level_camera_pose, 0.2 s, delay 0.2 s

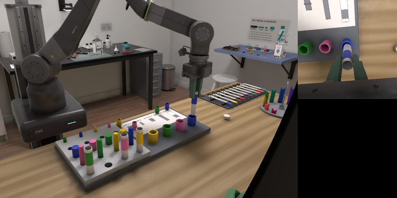R 176 318 812, -1 100 0, 78 0 62, 20. Camera 464, 0 39 92, 100 -1 0
R544579453499600500578500562020

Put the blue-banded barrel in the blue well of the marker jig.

R544583453500600500578500562018
